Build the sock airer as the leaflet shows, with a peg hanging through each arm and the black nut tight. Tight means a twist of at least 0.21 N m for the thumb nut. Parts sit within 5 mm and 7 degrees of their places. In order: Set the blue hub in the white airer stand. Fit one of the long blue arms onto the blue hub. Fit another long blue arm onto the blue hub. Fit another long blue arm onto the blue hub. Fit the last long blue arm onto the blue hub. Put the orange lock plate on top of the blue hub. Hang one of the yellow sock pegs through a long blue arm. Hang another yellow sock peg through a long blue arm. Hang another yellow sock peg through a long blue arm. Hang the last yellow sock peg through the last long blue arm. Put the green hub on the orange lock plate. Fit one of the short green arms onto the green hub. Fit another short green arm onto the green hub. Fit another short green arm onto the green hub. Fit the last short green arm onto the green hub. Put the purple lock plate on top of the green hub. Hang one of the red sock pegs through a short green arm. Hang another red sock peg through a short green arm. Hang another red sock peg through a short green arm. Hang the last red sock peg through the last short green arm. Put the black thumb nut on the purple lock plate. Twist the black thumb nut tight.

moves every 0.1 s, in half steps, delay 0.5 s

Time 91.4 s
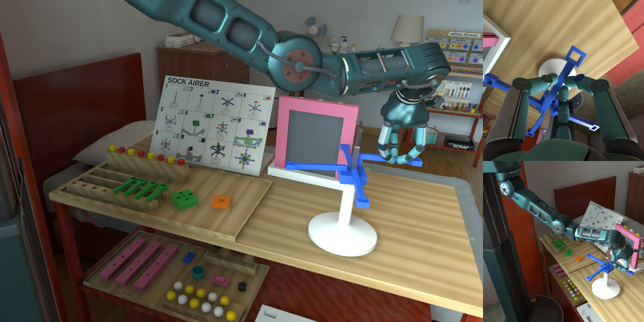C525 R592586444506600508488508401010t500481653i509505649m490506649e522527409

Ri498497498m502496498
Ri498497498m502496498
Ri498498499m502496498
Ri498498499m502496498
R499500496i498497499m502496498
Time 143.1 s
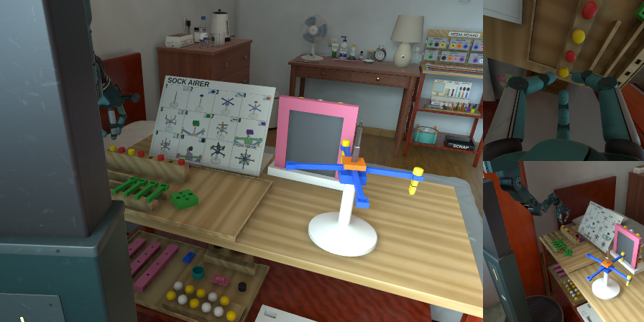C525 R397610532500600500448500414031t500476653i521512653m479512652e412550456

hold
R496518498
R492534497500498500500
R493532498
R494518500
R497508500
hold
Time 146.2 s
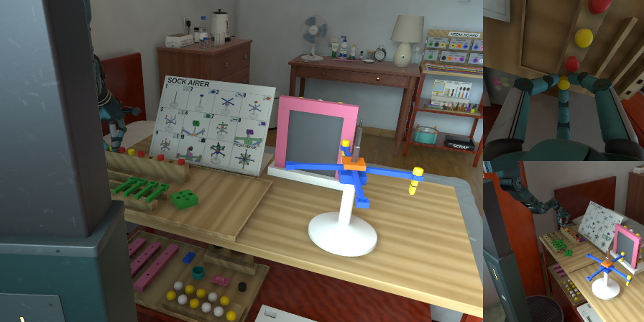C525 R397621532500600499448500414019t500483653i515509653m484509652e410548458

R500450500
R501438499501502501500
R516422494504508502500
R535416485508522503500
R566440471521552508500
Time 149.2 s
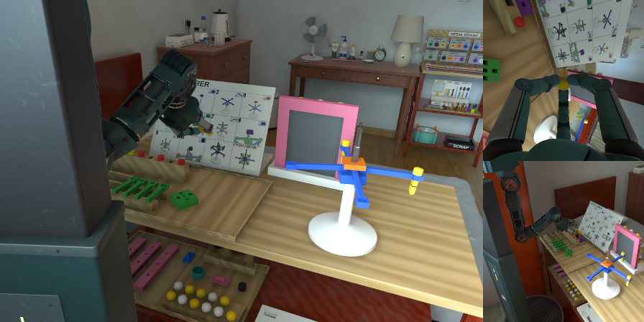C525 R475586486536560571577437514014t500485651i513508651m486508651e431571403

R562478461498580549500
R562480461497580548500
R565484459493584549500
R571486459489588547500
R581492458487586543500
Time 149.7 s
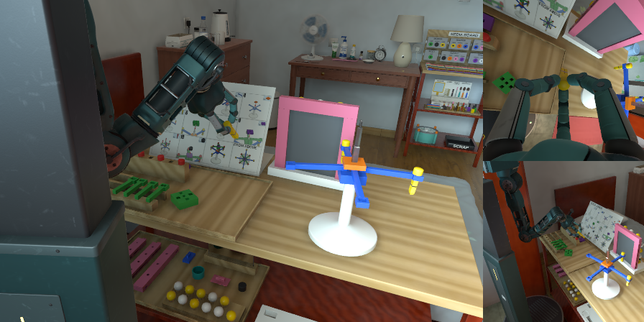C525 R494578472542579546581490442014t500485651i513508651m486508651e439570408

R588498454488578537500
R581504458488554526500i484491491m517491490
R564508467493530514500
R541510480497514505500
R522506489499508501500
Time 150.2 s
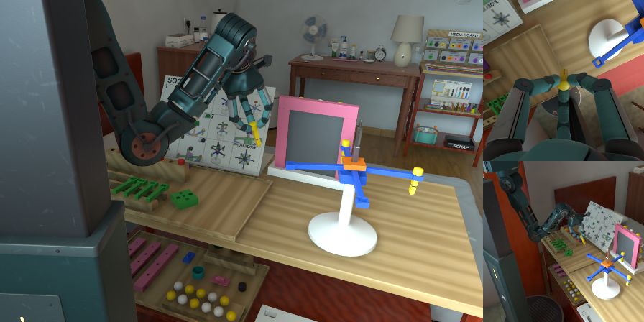C525 R511573460524596514517510402014t500485651i513508651m486508651e457566415

R510502496
hold
hold
hold
hold
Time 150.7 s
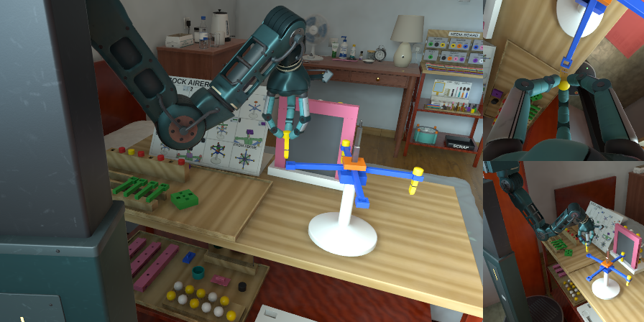C525 R530575450505600500472502404014t500485651i513508651m486508651e473559417

R500508500
R503516500
R504520499
R503520500
R501518501
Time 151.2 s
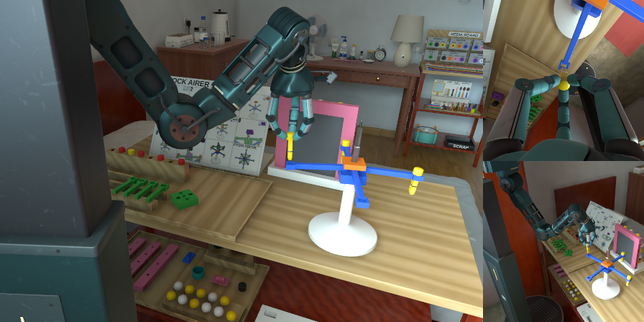C525 R531575449505600500470501405014t500485651i513508651m486508651e473559417

R500514500
R500508500
hold
R500500500
hold
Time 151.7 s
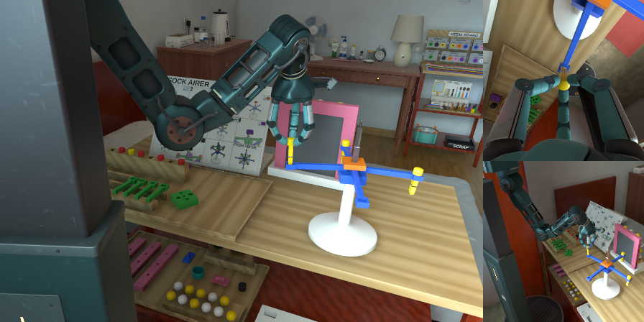C525 R532579449505600500470501405014t500485651i513508651m486508651e472559416

R500504500
R501518499
R501534499
R501540499
R500538500
R500528500
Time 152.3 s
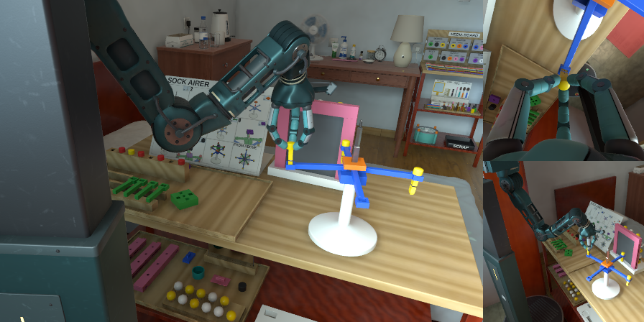C525 R532581449505600500470501405014t500485651i513508651m486508651e471560416

R501516501
R500508500
hold
hold
hold
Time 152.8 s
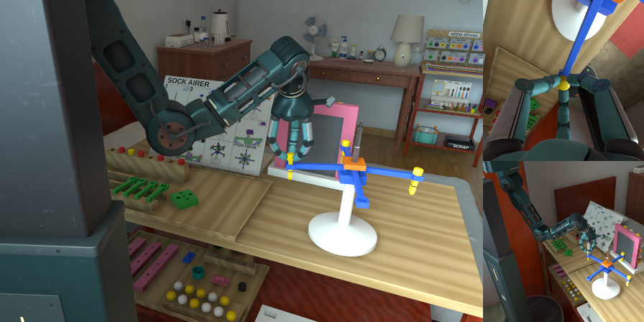C525 R532589449505600500470501405014t500485651i513508651m486508651e468562415

Rt500506497i492495496m509495495
Rt500499500i499500500m501500500
Ri501500500m499500500
Rt500499500i501501500m499501500
Rt500499500i502501500m499501500
Rt500498500i502501500m498501500
Rt500495500i505503500m496503500
Rt500495500
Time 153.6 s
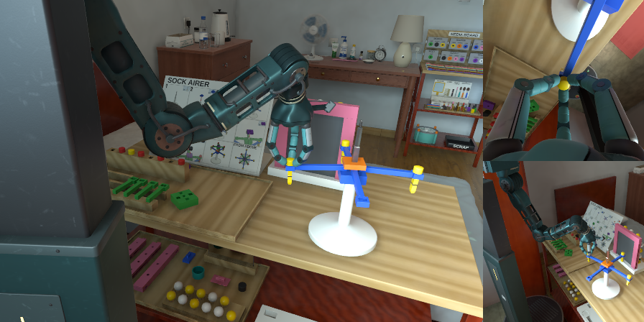C525 R532591449505600500470501405016t500484652i514508652m485509651e467562415

Rt500496500
hold
R500490500m500500501
R500474500
R485464513500498500500
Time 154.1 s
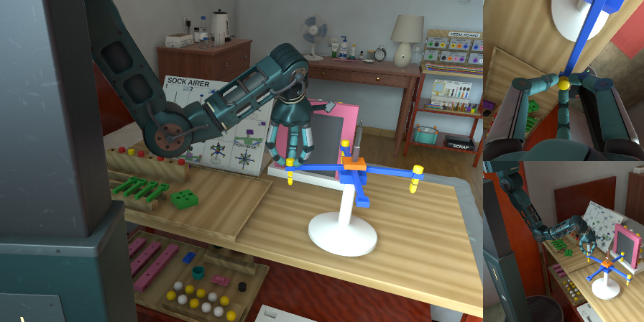C525 R532591449505600500470501405023t500481652i517510652m482510652e467562415

R458464534500494500500
R433474554497490500500
R418488564496484501500
R414500568496478501500
R414506568496476501500
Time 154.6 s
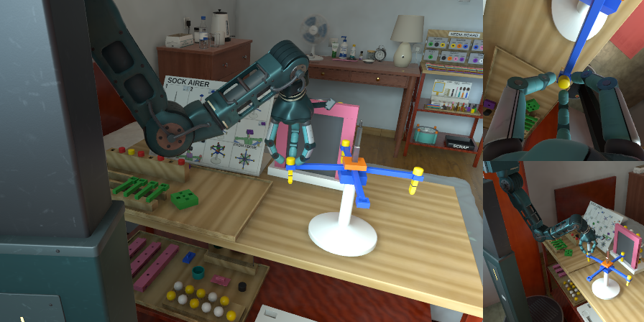C525 R532589449505600500470501405030t500477652i520512652m479512653e468562415

R414512568497474503500
R414518565499474501500
R414524563499474501500
R413528561499474501500
R411532560499474501500
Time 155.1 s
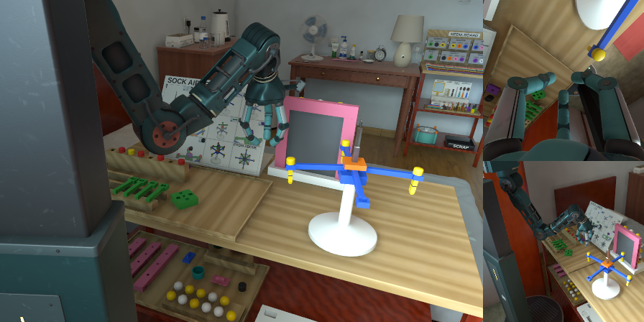C525 R515583463506600498482499402030t500477652i520512652m480512653e461563420

R411534557499474501500
R412534554500476503500
R412536551500476503500
R410534553501476501500
R410534553503476503500
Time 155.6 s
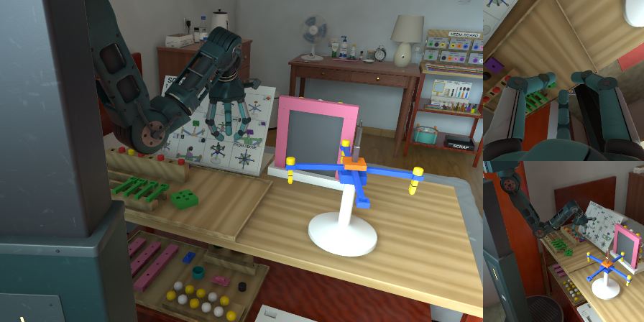C525 R492589481506600496506496400030t500477652i520512652m480512653e451566425

R409534551503476503500
R409532551503476503500
R409530551502478506500
R409530551502478506500
R409530551502478506500
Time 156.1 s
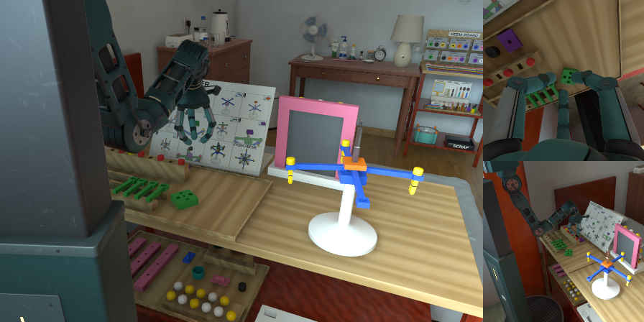C525 R468598495506600496529495404030t500477652i520512652m480512653e443567427

R409530551502478506500
R410528550501482504500
R415526546503486503500
R428522539503490503500
R443516532501494501500
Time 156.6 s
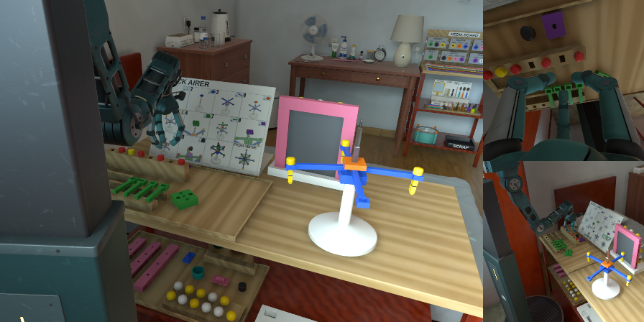C525 R443607509503600498549497413030t500477652i520512652m480512653e437565432

R460510522
R477506513501498501500
R490504506
hold
R500500500
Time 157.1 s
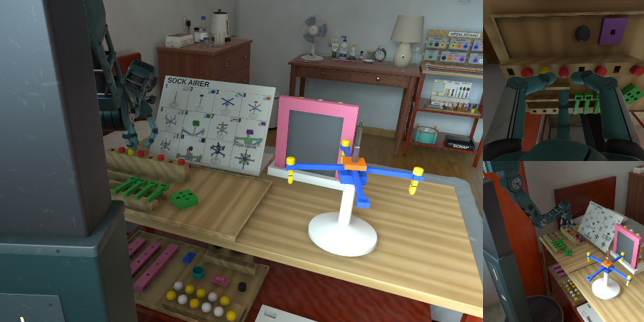C525 R420614522501600499562499421030t500477652i520512652m480512653e431561443

hold
hold
hold
R500514500t500504501i497498501m505497500
R497526500
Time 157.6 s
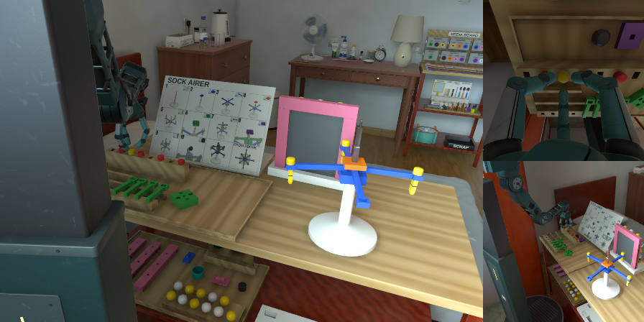C525 R414616526500600500563500423030t500477652i520512652m480512653e429559446

R497526500t500505500i496498500m505497500
R500518500m501499499
Rt500505498i494496497m506497497
R500502500t500502500i498499500m502499500
Rt500503498i496498498m504498498
R500498500t500508496i489494494m511494494
R500484500t500513494i483490490m517490490
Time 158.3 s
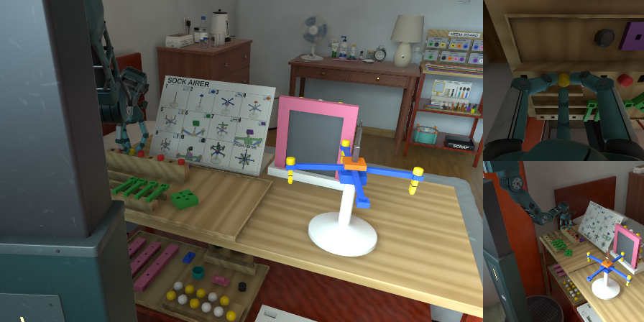C525 R414620525500600500563500423022t500481653i518510653m484509653e429559446

R500464500t500513494i483490490
R500448500
R503436497500502500500
R518426487
R539424471500504500500
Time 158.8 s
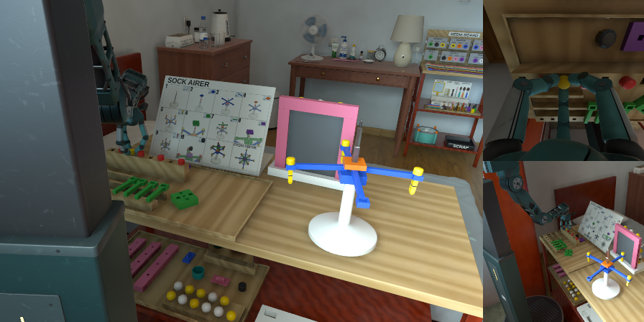C525 R414621526500600500563500423016t500484651i515509652m487508652e429559446

R568438450500510500500
R589452435501518501500
R598462424501524501500
R601468421500530500500
R601474421500532500500
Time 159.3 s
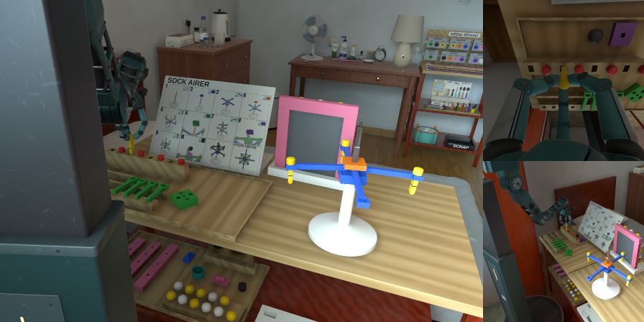C525 R415607525500600500563500422014t500485651i514508651m487507651e429560445

R600476420500534500500
R600478420500532500500
R599480418501532499500
R600480417501532499500
R600480417500532500500
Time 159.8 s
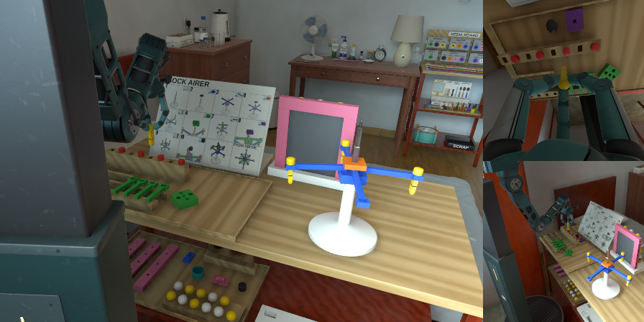C525 R437593508499600503548503412014t500485651i514508651m487507651e436566432

R599480415500532500500
R599482415499530499500
R597482414499530499500
R597482414499530499500
R597482414500530500500
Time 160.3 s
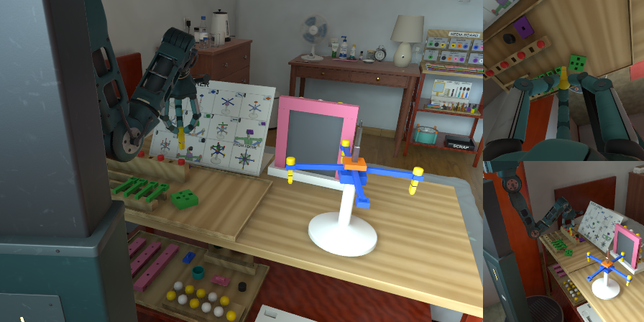C525 R464587486500600505520505402014t500485651i514508651m487507651e440569419

R597482414499528501500
R597484414499528501500
R597484414497528500500
R599484413499528499500
R597484414500526500500
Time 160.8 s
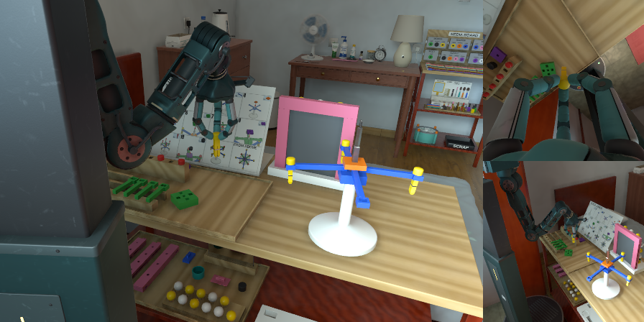C525 R489582463501600506492506400014t500485651i514508651m487507651e446569414

R599484415499526501500
R600486417499526501500
R601490421500524500500
R602492426500524500500
R602496434500520500500
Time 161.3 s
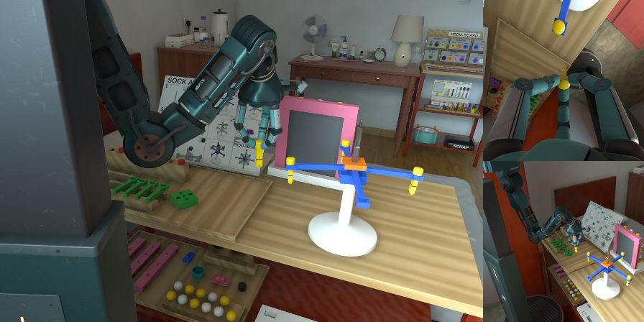C525 R515577440501600505466505406014t500485651i514508651m487507651e461565410

R598500445499514499500
R583504461499508499500
R564506476
R540504488
R523502496
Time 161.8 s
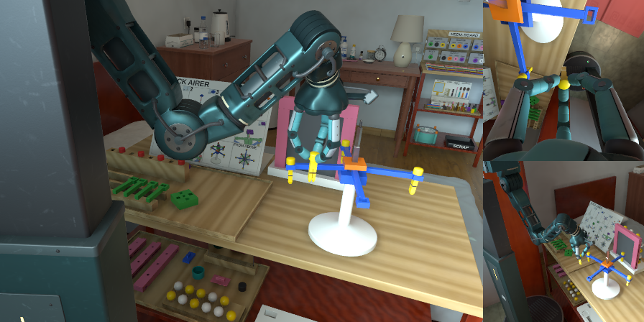C525 R542574418500600506446505416014t500485651i514508651m487507651e479556402

R510500499
R503500500
hold
hold
hold
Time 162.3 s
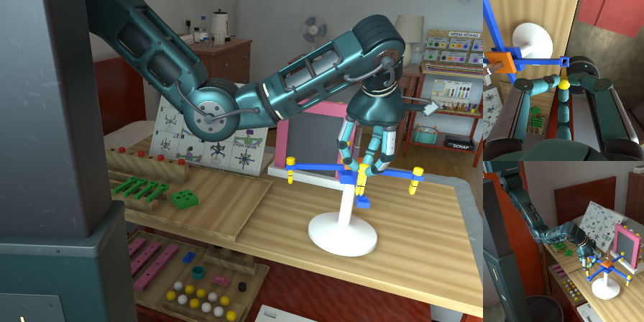C525 R562575408500600506440504420014t500485651i514508651m487507651e491546397

R500504500499502496500
R501508499499504493500
R500508500
R500506500
R500512500500502500500
R500518500
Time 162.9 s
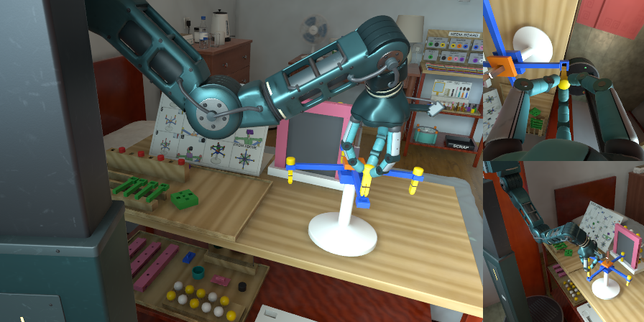C525 R563575408501600505440505420014t500485651i514508651m487507651e492545397

R499520501
R501514501
R501506501
R500502500
hold
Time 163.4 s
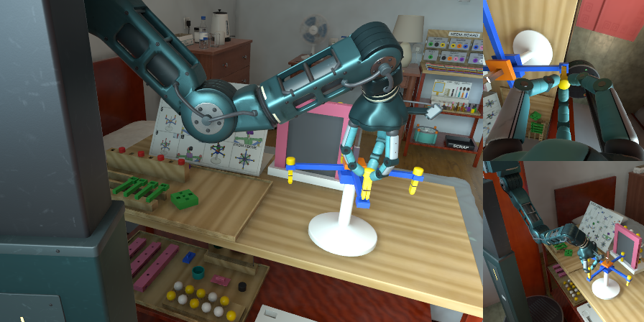C525 R563577407504600505438506422014t500485651i514508651m487507651e490547397

hold
R500518500
R500536503i484490491m517491490
R500542503
R500538503
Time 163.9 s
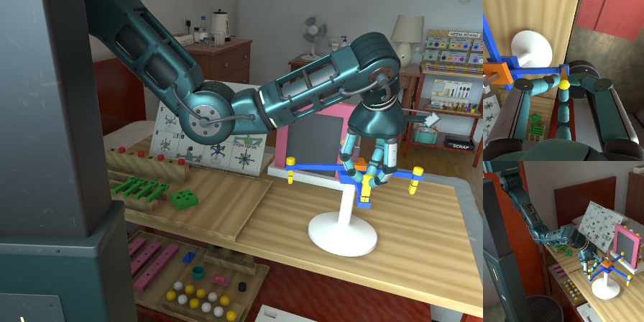C525 R564581408504600505438506422014t500485651i514508651m487507651e489548398

R501528501
R500516500
hold
hold
R500500500
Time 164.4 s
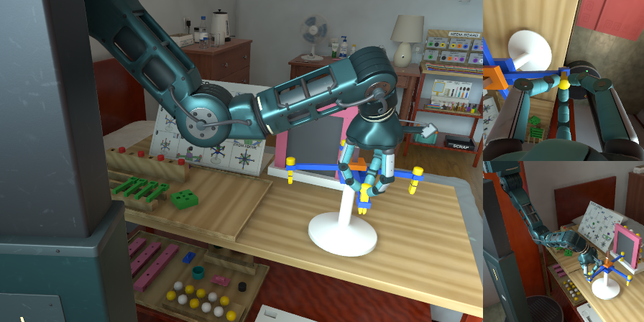C525 R564586408504600505438506422014t500485651i514508651m487507651e488549398

hold
Rt500509496i488492494m513493493
Rt500503499i496497498m504498498
Rt500499500i501500500m499500500
Rt500499500
Rt500498500i501501500m499501500
Rt500498500i502501500m498501500
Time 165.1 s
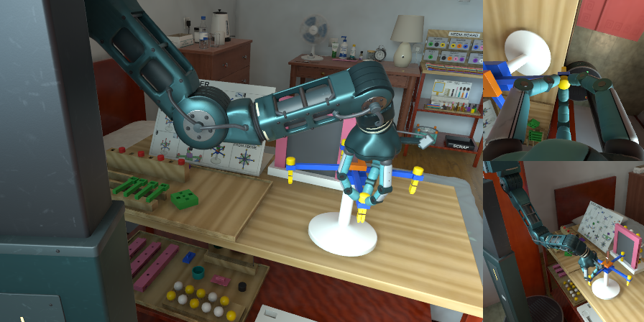C525 R564591408504600505438506422014t500485651i514508651m487507651e487550398

Rt500496500i503502500m496502500
Rm497502500
Ri501501500
hold
R499498501t500499500m498501500
